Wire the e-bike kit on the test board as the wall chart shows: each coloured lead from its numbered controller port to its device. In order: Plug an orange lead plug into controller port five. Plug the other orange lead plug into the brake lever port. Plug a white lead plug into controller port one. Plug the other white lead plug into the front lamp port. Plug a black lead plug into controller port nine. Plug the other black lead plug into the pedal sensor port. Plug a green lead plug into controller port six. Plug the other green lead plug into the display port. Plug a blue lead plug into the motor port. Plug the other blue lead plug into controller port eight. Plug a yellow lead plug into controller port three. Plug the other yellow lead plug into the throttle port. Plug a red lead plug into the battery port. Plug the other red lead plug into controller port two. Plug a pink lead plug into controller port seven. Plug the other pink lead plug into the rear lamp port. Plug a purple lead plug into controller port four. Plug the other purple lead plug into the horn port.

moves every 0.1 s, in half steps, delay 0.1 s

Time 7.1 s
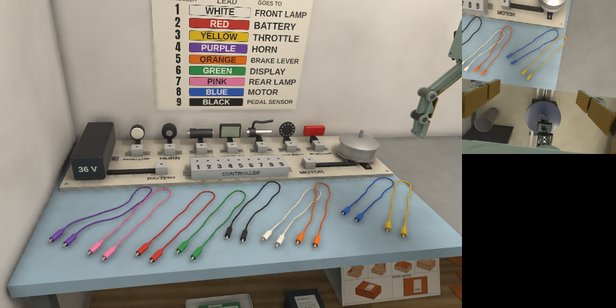C529 R634574414500600500599500515176e662399345

hold
B504500500
B513500500
B526500500
B540500500
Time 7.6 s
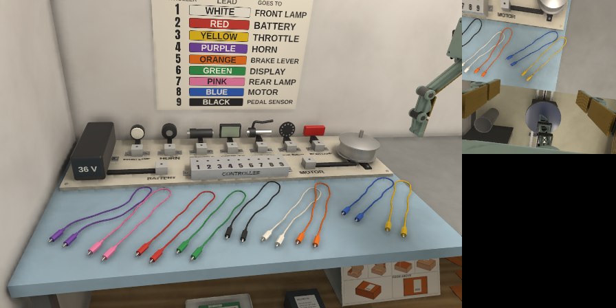C529 R633574419500600501599500515176e661399349

B551500499
B558501499
B561501500
B561500500
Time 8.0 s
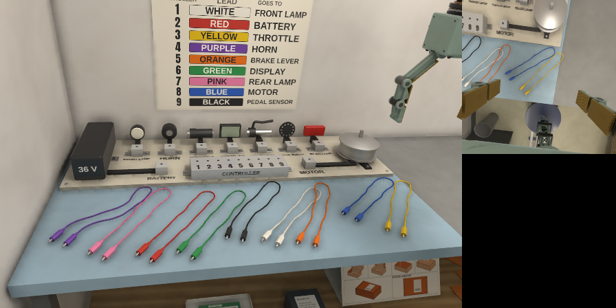C529 R630574438500600500599500515176e659399365

B558500500
B552501499
B543500500
B531500500
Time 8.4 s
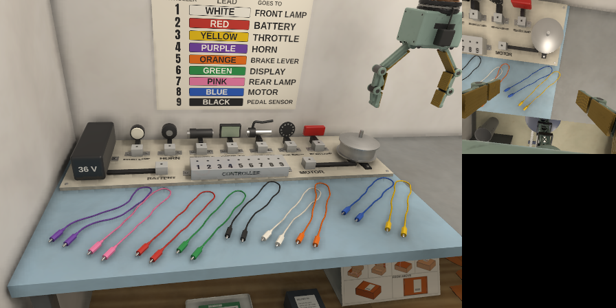C529 R626574461500600500599500515176e655399389

B518500500
hold
hold
hold
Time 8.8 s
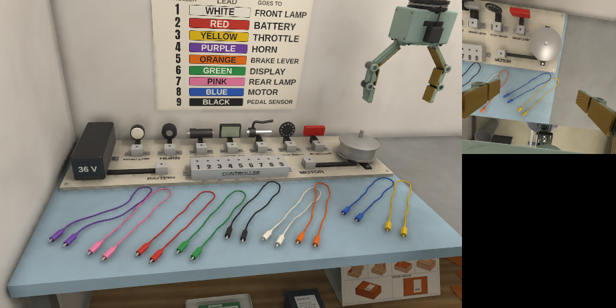C529 R626574468500600499599500515176e654399398

hold
hold
hold
R492504492498502500460
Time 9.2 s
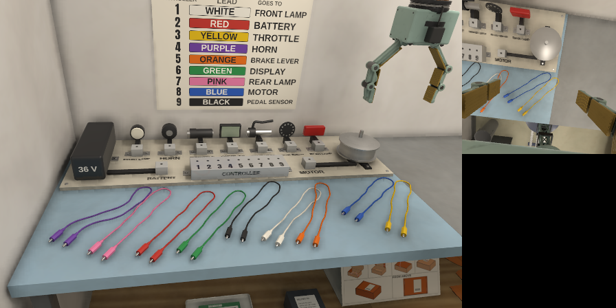C529 R625574467500600500599500515176e654399398

R481510482494504501460
R464518467488508503460
R451524458482512504460
R443530448479514505460
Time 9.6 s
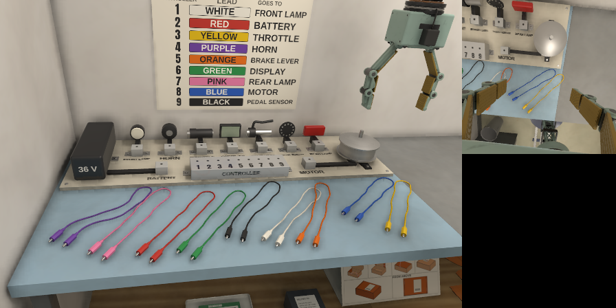C529 R619577462498600493600502509139e650401400

R440532444477514505460
R439532442477514505460
R438532443477514505460
R437534441475514508460
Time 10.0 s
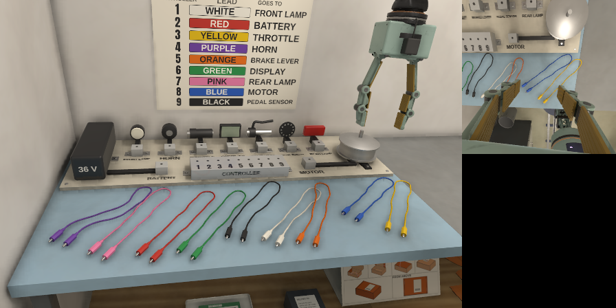C529 R607584450495598479600505499081e642407405

R437534441475514508460
R439532440475516508460
R439532442475516508500
R439534442476516510500
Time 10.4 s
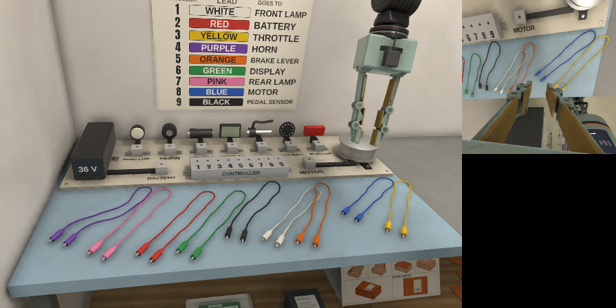C529 R596590439490594466599506489031e636412409

R438534443476516510500
R437534441477516507500
R439532442477516507500
R439534440476516510500
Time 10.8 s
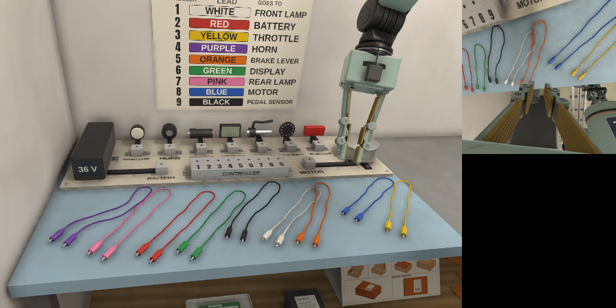C529 R583597428483587454597507478027e629421415

R439534442476516510500
R439534442475516508500
R439534440477516507500
R441536440477516507500
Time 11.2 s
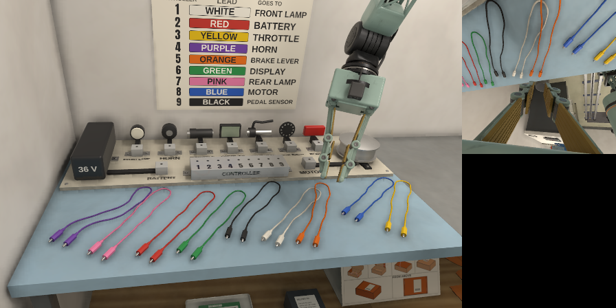C529 R569605414474577441594505466027e618433421

R444538443478518509500
R448542451476518510500
R455548457475518508500
R471556472477516507500
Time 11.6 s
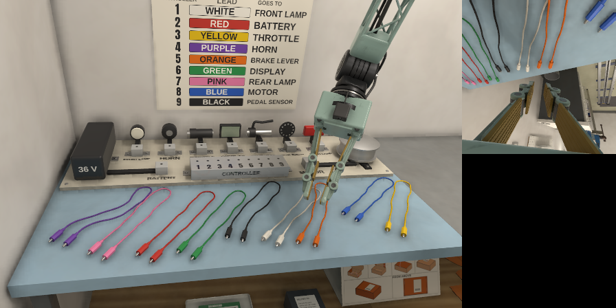C529 R558613403465566433589502455027e610446427

R486558485481516506500
R497548497485512507500
R500532500
R500516500499504502500
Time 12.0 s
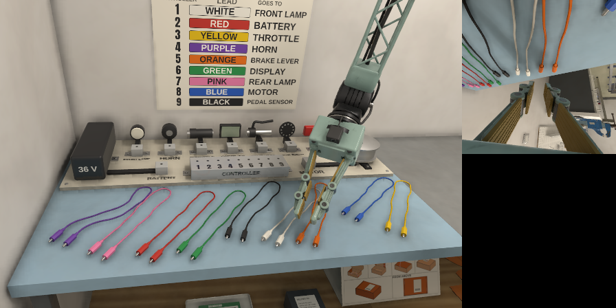C529 R556623401458557429586500449027e608460435

hold
hold
hold
R500518500500500500492
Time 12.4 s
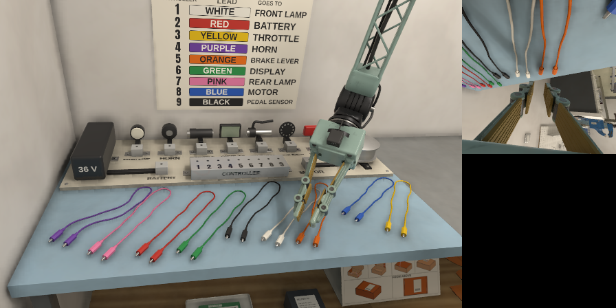C529 R556624401457558430585500448027e608461436

R500536500
R500548502
R500546502500498500500
R500534500
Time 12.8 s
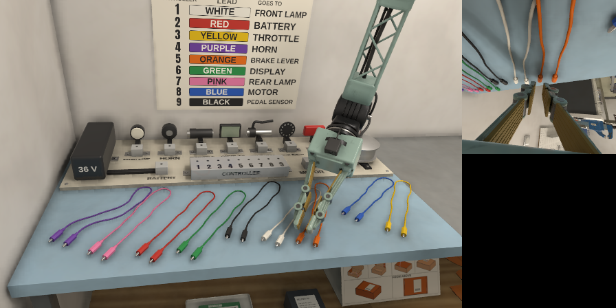C529 R556632402458557429586500449019e606469439

R500524498
hold
hold
hold
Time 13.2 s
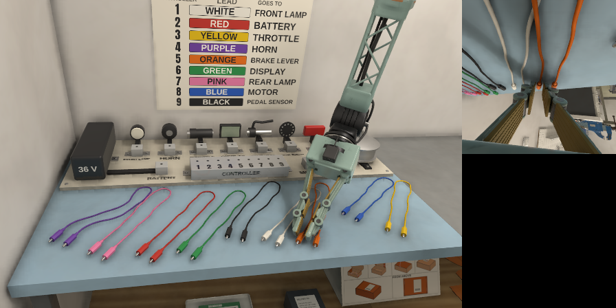C529 R556635401458557429586500449019e606471440

R500502502500502500491
R500502502500500500481
hold
hold
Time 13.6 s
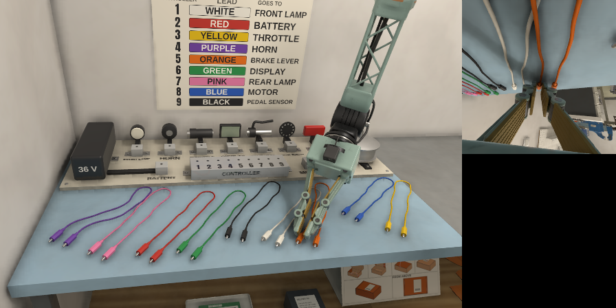C529 R556635402458557429586500449012e606471440

hold
hold
R500490498502500500500
R500476498506500499500
R500454498516496496500
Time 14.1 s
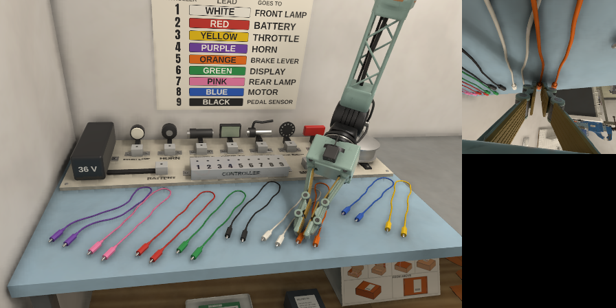C529 R556634402458557430586500449011e606471439

R498438499525490494500
R494428501533486492500
R488426509537486491500
R480430521537486491500
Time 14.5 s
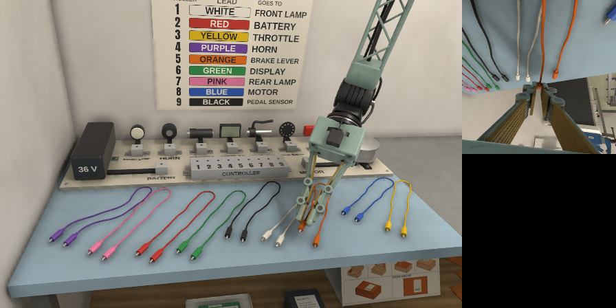C529 R556621402463571440589507454011e606445423

R471438535537486490500
R464450547537484490500
R460462557537486491500
R455472564537488493500
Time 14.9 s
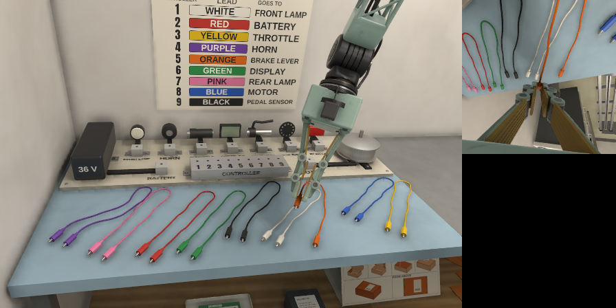C529 R550609410473586456593512466011e605429407

R454478566537488493500
R450480569539488493500
R452480567541488493500
R452482567541488493500
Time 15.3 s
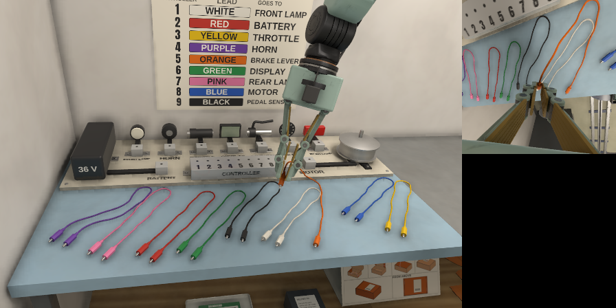C529 R542605421480594473596514476011e603425400

R452482568541488493500
R452484568541488493500
R454484568541488493500
R458488565540490495500
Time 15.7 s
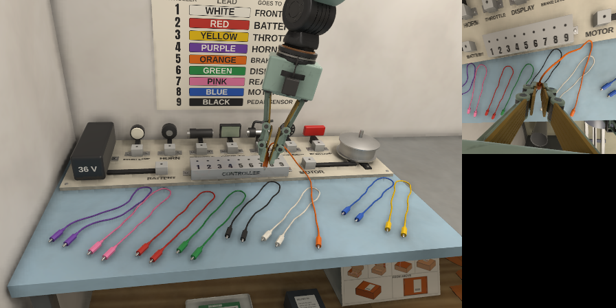C529 R533602435486599496598513488011e598423392

R461490562538490495500
R468496557536490496500
R472498556534492494500
R474502555532492495500
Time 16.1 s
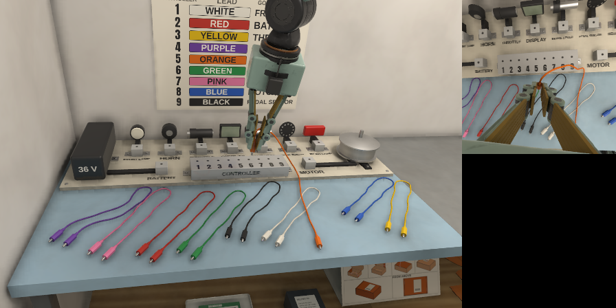C529 R526600448489598518599511499011e593424388

R477506552530492495500
R482512547528492496500
R484514545528492496500
R486520538528492496500
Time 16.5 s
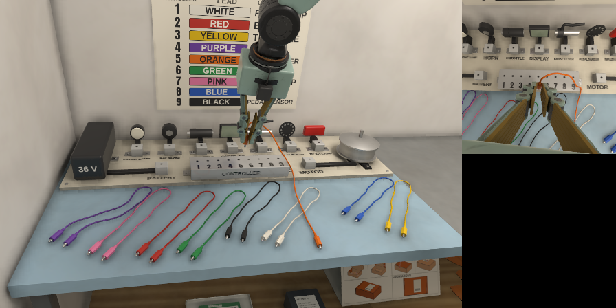C529 R521601458491593534600507507011e587428387

R490526527528494496500
R490530521526494496500
R491536514524494497500
R494548510520494497500
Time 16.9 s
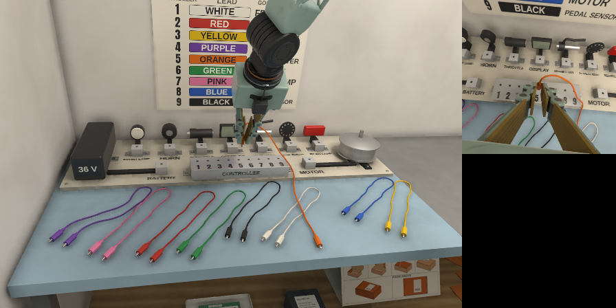C529 R520606464492587549599502512011e581434386

R497548505514496499500
R496538501
R498524499
hold
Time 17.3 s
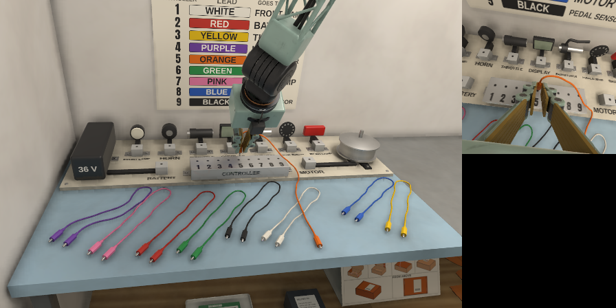C529 R519614465492582556599500515011e574442386

hold
hold
hold
R502506500506500501500
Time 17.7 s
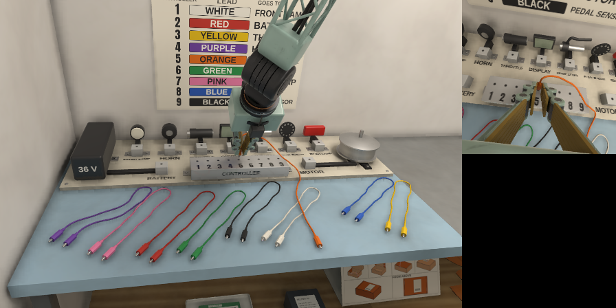C529 R519616465491582556599500515011e574443387

R502512500511498502500
R500516498
R500516500504500501500
R500516500
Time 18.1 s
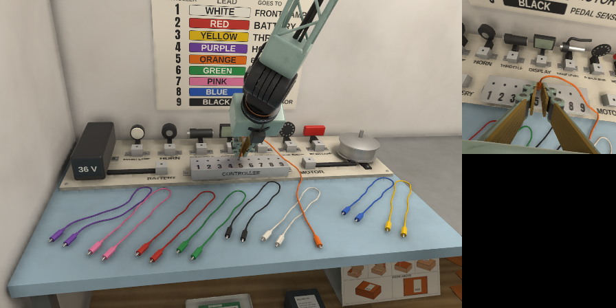C529 R519618465490579560599500516011e571446386

R500518500
R500520500
R500524500
hold
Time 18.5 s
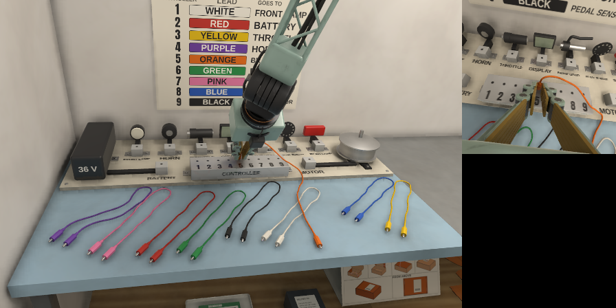C529 R519620465490578561599500516011e570447386

hold
R502504501
R502498501
hold
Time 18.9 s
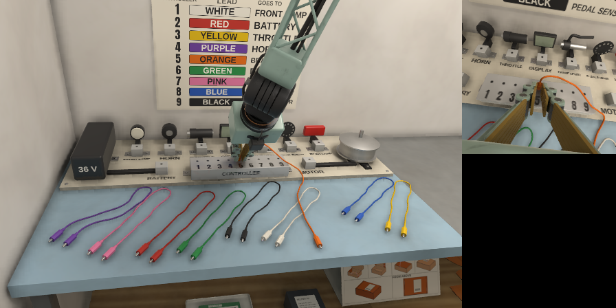C529 R518621465490579561599500516011e570448386

hold
R500498500500500500510
R500500500500500500509
hold
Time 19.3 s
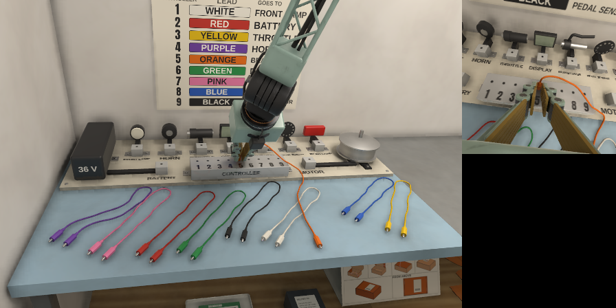C529 R519621465490579560599500516011e571448387

hold
hold
hold
hold
hold
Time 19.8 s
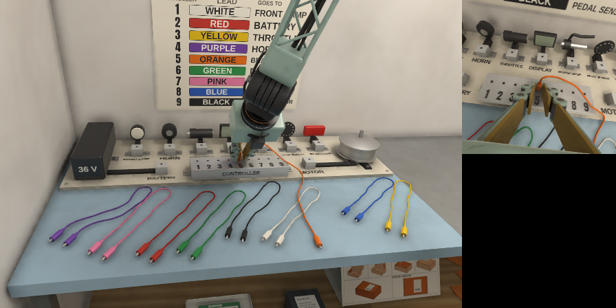C529 R519621465490579560599500516021e570448387

hold
R503490493
R504478483500500498506
R507462470491500498500
R512456462483502496500
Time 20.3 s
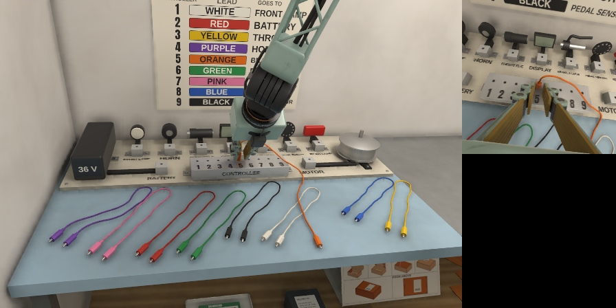C529 R519617462490580559599500516022e572443384

R516462463476502495500
R517474465476500495500
R516484470476500495500
R519488469474500496500
